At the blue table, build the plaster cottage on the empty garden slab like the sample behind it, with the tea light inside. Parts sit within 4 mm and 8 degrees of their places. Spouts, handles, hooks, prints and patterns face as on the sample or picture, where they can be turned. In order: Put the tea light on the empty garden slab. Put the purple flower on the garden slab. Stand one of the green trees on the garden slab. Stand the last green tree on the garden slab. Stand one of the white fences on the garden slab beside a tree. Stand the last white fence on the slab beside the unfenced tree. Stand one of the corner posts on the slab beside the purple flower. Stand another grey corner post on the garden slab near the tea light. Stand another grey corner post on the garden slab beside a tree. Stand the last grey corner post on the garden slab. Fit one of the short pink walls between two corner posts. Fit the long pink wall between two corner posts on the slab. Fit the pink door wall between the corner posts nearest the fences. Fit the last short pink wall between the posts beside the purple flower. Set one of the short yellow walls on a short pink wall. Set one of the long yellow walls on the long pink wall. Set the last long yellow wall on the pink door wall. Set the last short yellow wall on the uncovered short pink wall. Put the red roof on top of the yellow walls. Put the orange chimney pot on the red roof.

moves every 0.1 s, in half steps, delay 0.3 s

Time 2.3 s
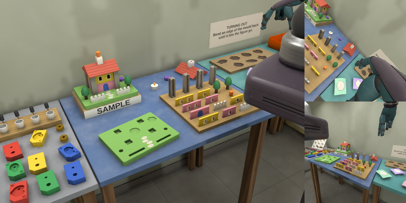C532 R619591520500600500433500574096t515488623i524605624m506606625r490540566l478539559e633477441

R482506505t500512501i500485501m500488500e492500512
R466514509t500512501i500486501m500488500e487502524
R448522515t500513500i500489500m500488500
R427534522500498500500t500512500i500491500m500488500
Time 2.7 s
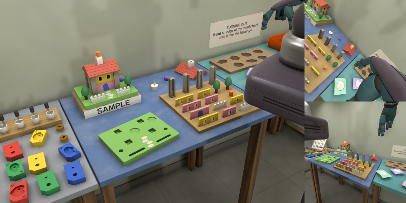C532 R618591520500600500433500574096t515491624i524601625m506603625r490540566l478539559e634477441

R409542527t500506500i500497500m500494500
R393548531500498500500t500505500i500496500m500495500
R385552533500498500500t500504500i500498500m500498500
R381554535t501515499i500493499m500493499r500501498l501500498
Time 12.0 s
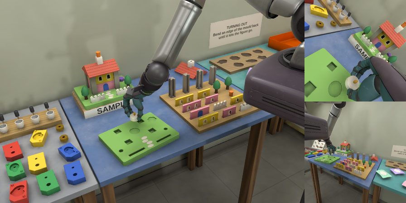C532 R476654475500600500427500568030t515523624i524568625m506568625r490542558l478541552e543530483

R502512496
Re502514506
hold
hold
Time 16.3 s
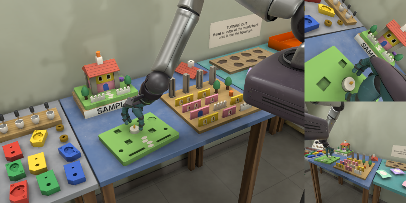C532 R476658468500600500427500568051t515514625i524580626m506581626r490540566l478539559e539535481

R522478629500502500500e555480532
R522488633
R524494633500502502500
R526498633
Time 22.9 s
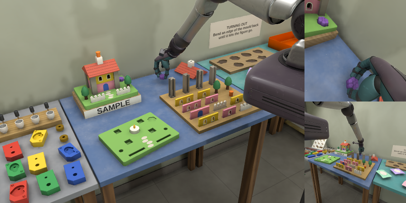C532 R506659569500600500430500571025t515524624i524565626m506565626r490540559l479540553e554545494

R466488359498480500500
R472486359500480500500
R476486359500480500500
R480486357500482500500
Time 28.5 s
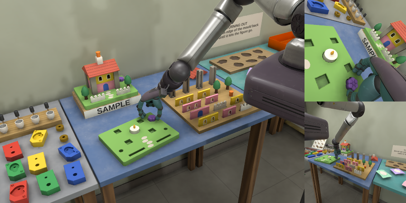C532 R492664485500600500407500537044t515521624i523581625m506581625r490541562l479540556e577550504

R561452540500516500500i500501500r500500502l500500502
R586460556500522500500e586460508
R602466567500528500500r500500502l500499501e600468505
R610472573500530500500e606470501
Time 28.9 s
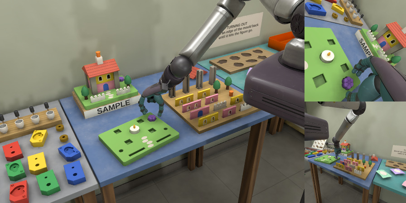C532 R494658487500600500408500539047t515516624i524578625m506579626r490541563l479540558e580545504

R614476575500532500500e608472495
R616480577500532500500e604472489
R616482577500530500500e600472483
R616482577500530500500e595470479
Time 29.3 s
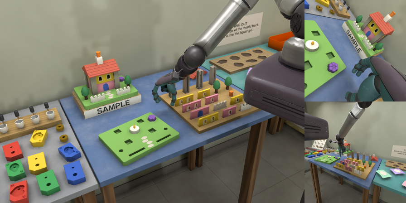C532 R507653496500600500413500550048t515515625i524579625m506579626r490541565l478539560e596539505

R616482577500530500500e589470475
R614482577500532500500e583470472
R614482575500532498500e573470470
R612486573500532498500
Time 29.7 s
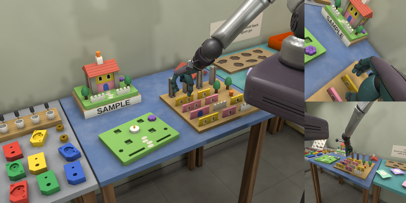C532 R528649510500600500425500566048t515515625i524579625m506579626r490541566l478539560e613535503

R610488573502530498500
R604496569502528500500
R596502565502526500500e549496477
R579518552500522500500
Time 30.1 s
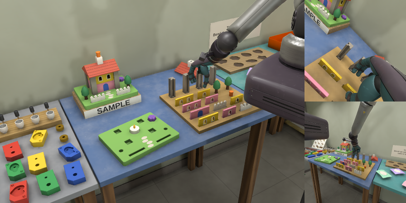C532 R545647521500600500436500577048t515515625i524579625m506579626r490541566l478539560e626529498

R555534532500514500500
R530548517500508500500
R512552508
R504550500
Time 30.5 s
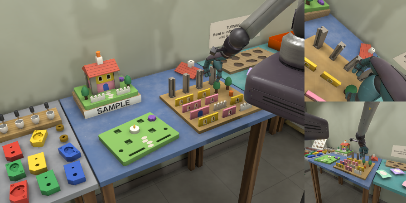C532 R563647534500600500451500587048t515515625i524579625m506579626r490541566l478539560e635528494

R502540498
R500528496
hold
hold
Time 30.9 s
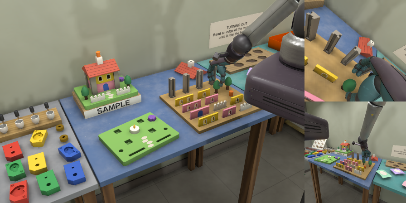C532 R567655537500600500454500589048t515515625i524579625m506579626r490541566l478539560e637536495

hold
hold
hold
hold
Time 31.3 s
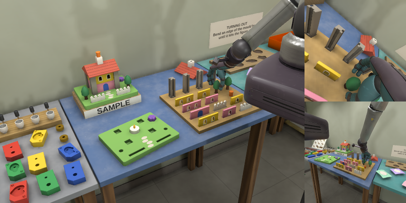C532 R567659537500600500454500589048t515515625i524579625m506579626r490541566l478539560e637540495

R500498496
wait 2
Rt500505500i500495500m500494500
R500498498
Rt500505500i500495500m500494500
Rt500505500i500495500m500494500
Ri500495500m500494500
Rt500504500i500495500m500494500
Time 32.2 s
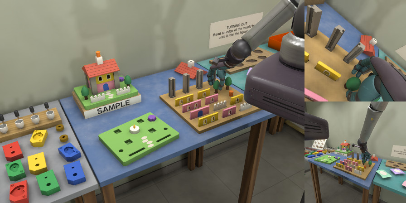C532 R567659536500600500454500589039t515519625i524574625m506573626r490541566l478539560e637540495

Rt500505500i500495500m500494500
Rt500500499i500495500m500499499
Ri500495500
Rt500503499i499500500m500497499
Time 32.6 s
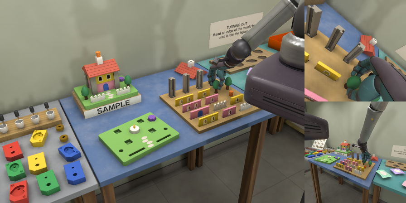C532 R567659537500600500454500589029t516523625i524568625m506567626r490541566l478539560e637540495

Rt500509499i499499499m500495499r500500499l501500499
Rr500500497l501500497
R500494498e504500498
R500486498r500500497l500500497
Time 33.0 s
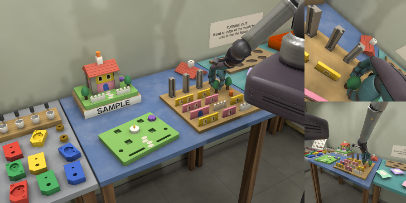C532 R567659537500600500454500589028t515523624i524566626m506566625r490541566l478539560e637540495

R500472496r500500497
R500456496l500501498
R494438490r500501498
R484422482l500501499e484424486
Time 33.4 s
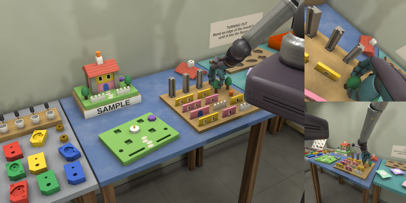C532 R567657537500600500454500589027t515524624i523566625m506566626r490541562l479539556e638540495

R463422463r500501499l500501499e476428489
R438436440e466450499
R418460420m500495498r500500499e454478513
R405480409i500497500e449506525
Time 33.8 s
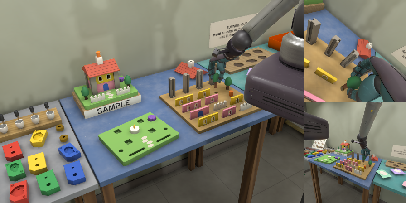C532 R566647535500600500454500589027t515524624i523566625m506566626r490541560l478540554e636531494

R403494405t500508499l500500499e439524532
R401500403m500494498r500501499e431534536
R403502403t500509498e419538536
R401502403e407540535
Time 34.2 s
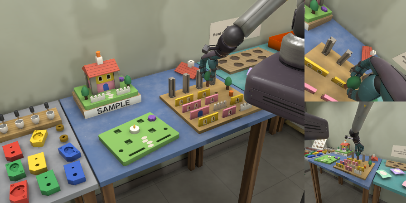C532 R552641523500600500454500589026t515524625i524566625m507566625r490541559l478541554e630525495

R403504403r500500499l501500499e403540533
R401504405e393546527
R403504405e387546521
R401504403e376546513
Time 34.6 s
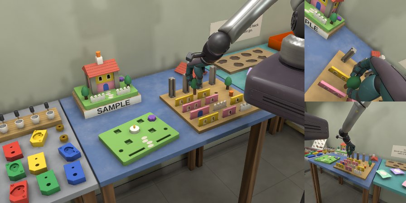C532 R536641507500600500454500589026t515524625i524566626m507566625r490542558l478541553e618531501

R403504403e374544506
R401502403e370544496
R403502405e370544486
R401502405e373544480
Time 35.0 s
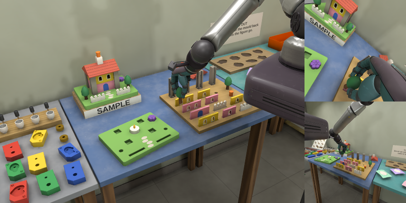C532 R522642494500600500454500589026t515524624i524566626m507566625r490542557l479541552e599538505

R403502405e371542468
R403504403e379540463
R403504403e379536453
R403504405e384538445
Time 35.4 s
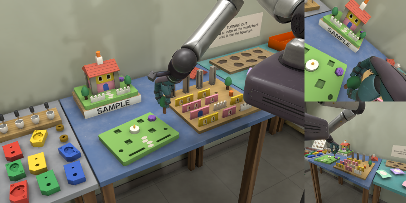C532 R503643476500600500454500589026t515524624i524566626m507566625r490542557l479541552e578545503

R403502405e386532437
R403504405
R405504407e402532429
R411508410e410534424
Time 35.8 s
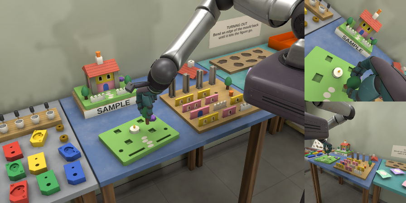C532 R486644460500600500454500589026t515524624i524566626m507566625r490542557l479541552e557552496

R426520424
R444534442
R465540465
R484536482
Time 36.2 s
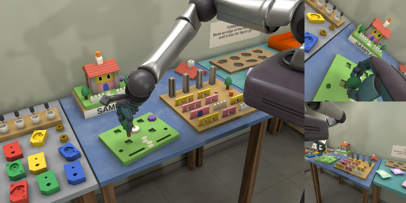C532 R470645445501600500454500589026t515524624i524566626m507566625r490542557l479541552e540557485

R496524494
hold
hold
hold
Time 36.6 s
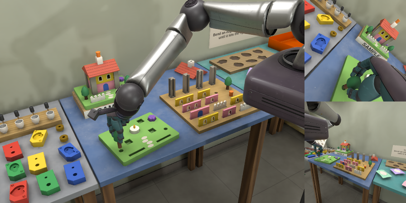C532 R464651439501600500454500589026t515524624i524566626m507566625r490542557l479541552e532562476

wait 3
R504498502t501508499m499494498
hold
hold
R504498500
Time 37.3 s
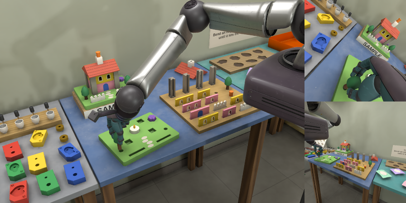C532 R464652439500600500454500589026t515524624i524566626m507566625r490542557l479541552e532563476

hold
hold
R508500500504500504500
R510504500506500506500
R510506500506500506500
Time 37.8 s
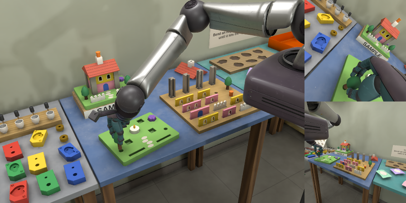C532 R464652439500600500454500589026t516524625i524566626m506565625r490542557l479541552e532563476

R506506500
R504506500
R504506500
R504506500
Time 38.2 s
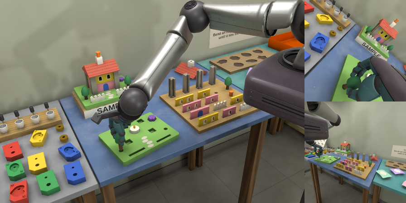C532 R465653439498600503454496589026t516524625i524566626m506565625r490542557l479541552e532563476

R502506500
R502508500t499508498
R502510500
R502512500
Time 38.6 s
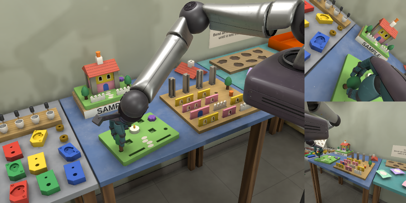C532 R466655439497600503454496589026t516524625i524566626m506565625r490542557l479541552e532564476

R502512500
R502510500
R504510500
hold
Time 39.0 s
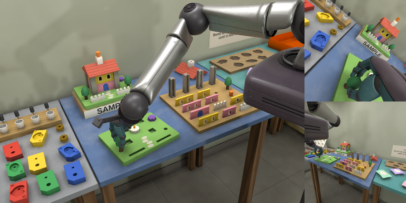C532 R465657439497600503454496589026t515524625i524565626m506565625r490542557l479541552e532565475

hold
hold
Rt500504499i500499499m500497499
Rt500499500i500499500m500499500
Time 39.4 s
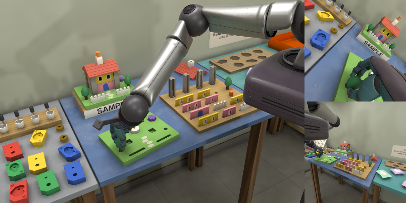C532 R465658439497600503454496589026t515524625i524565626m506565625r490542557l479541552e531566475

R502500500t500498500i500502500m500502500
Rt500496500i500505500m500505500e502508500
Rt500491500i500513500m500513500r500500502l500499502
Rt500492500m500512500
Rt500496500m500507500r500497504l500499505
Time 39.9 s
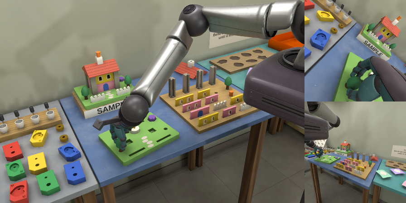C532 R466658439497600503454496589028t515522625i524566625m506565625r490542557l479541552e531566475

Rr500497504
Rl500500504
Rr500500502
R502494500r500500502
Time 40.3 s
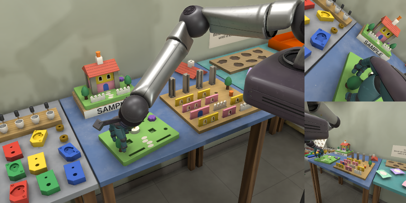C532 R465658439497600503454496589049t515514625i524578625m506579626r490541560l479540555e532567475

R502486500l501500501
R502470500r500501502
R504452500
R510438506
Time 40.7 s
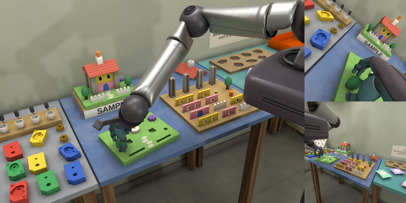C532 R465658439497600503454496589049t515514625i524579625m506579626r490539563l478540559e532567475

R522430515e523458531
R543432537e539458545
R568444560e566458566
R590460580e584456578
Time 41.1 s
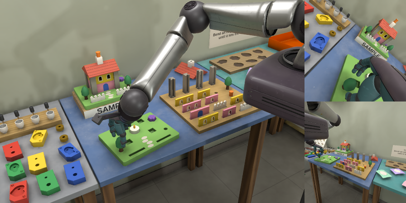C532 R466652440497600503454496589049t515514625i524579625m506579626r491540566l479540559e532563476

R603476589e600462579
R607488593e608466575
R609494593498500498500e616466569
R609498595e620462561
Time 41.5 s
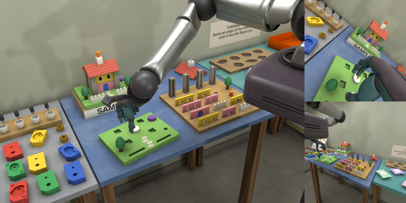C532 R475642448497600503454496589049t515514625i524579625m506579626r491540566l479540559e542555486

R611500595e626462553
R611502595e627462542
R611502595e633462534
R609500595e635460524
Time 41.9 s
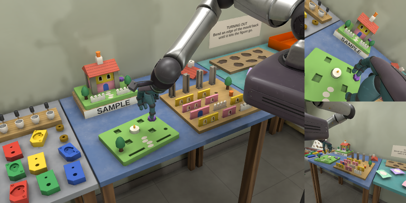C532 R492641463497600502454497589049t515514625i524579625m506579626r491540566l479540559e560549498

R609500595500500498500e639458516
R609500595e634456504
R609502595498500498500e634456494
R609502595e628454484
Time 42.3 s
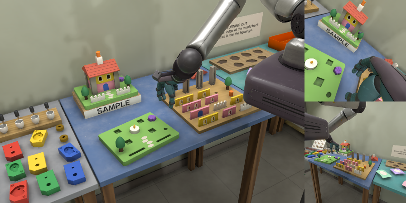C532 R510641479498600502454497589049t515514625i524579625m506579626r491540566l479540559e582543504

R609502593e623456477
R609500593e613456469
R609500595e607458465
R609500595e597460461
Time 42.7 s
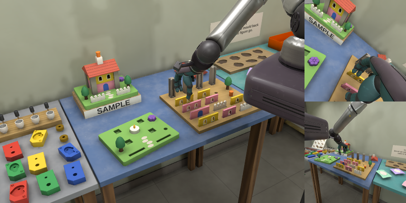C532 R528642495499600501454498589049t515514625i524579625m506579626r491540566l479540559e604536504

R609502595e587464460
R607502593500500498500e575468460
R607502593e563472462
R605502591e553476466
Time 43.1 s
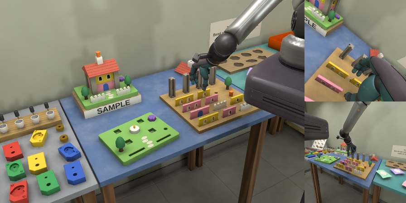C532 R545642511499600501454498589049t515514625i524579625m506579626r491540566l479540559e623528499

R603504589e545482471
R598510583e535494479
R590518580498500500500e528508487
R574530564
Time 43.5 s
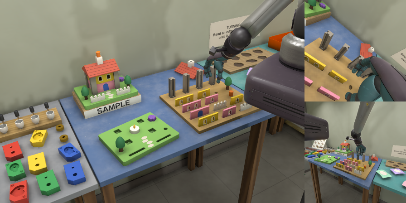C532 R563643527500600501454499589049t515514625i524579625m506579626r491540566l479540559e634523492

R553542547
R531550525
R516556512
R506552502
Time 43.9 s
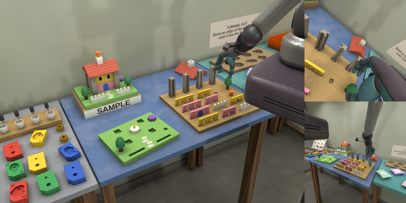C532 R578646541500600500454500589049t515514625i524579625m506579626r491540566l479540559e639524489

R502542498
R500528498
hold
hold
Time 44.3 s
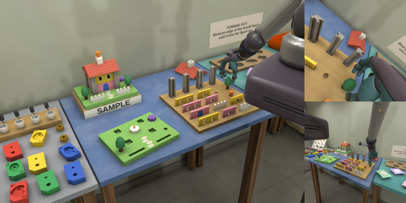C532 R582655544499600499454500589049t515514625i524579625m506579626r491540566l479540559e642532491

hold
hold
hold
hold
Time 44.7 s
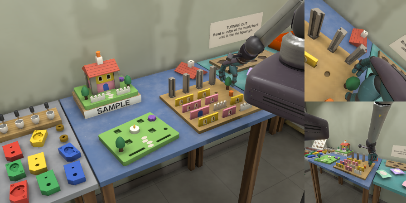C532 R582658544500600500454500589049t515514625i524579625m506579626r491540566l479540559e643536492

R498498496
R496498494
hold
R498498496
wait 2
Rt500505500i500495500m500495500
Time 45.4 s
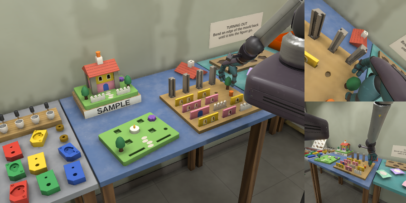C532 R582658544500600500454500589049t515514625i524579625m506579626r491540566l479540559e642536492

hold
Rt500505500i500495500m500495500
Rt500505500i500495500m500495500
Rt500504500i500495500m500495500
Rt500505500i500495500m500495500
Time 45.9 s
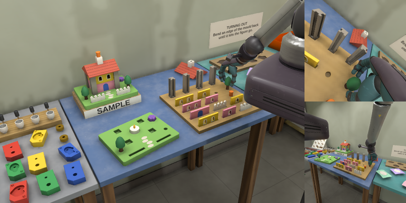C532 R582658544500600500454500589041t515518625i524574625m506574626r491540566l479540559e642536492

Rt500505500i500494500m500495500
Rt499505500i500494500m500495500
Rt499500500i500494500m500499500
Rt500504499i499499500m500498499
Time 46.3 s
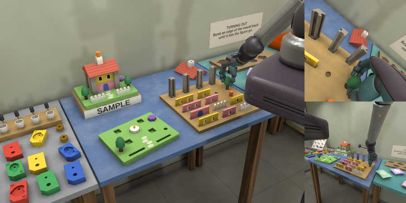C532 R582658544500600500454500589029t516524625i524568626m506568626r491540566l479540559e642536492

Rt501510498i499498499m500496498r499500498l500500498
Rm500497499r500500497
R500494498t501507499r500500497l500500497
R500486498r500500497
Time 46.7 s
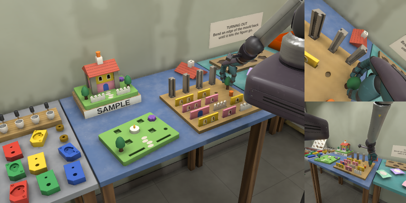C532 R582658544500600500454500589027t515524625i524565626m506567626r491540566l479540559e642536492

R498472496l500500498
R498458494r500501498l500501498
R488442486
R473430471t501507498r500501499e484432486
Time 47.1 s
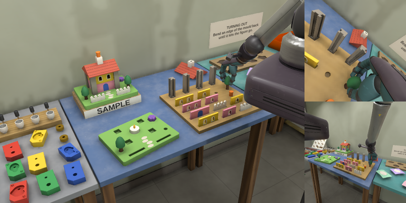C532 R582658544500600500454500589026t515525625i524566626m506567626r490540562l479540556e642536492

R453428451r499501499l500500499e476436489
R432438430e474446493
R416454414e466466503
R407470407e462486513
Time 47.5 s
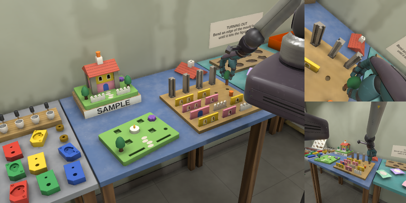C532 R579648541499600500454500589026t515525625i524566626m506567626r490541560l479541554e640527490

R405484403t500508499i500496499m500496499r500501499e457502523
R403492403r500501498l501500499e449516531
R403498401e441526536
R403498401m500495498e431532538
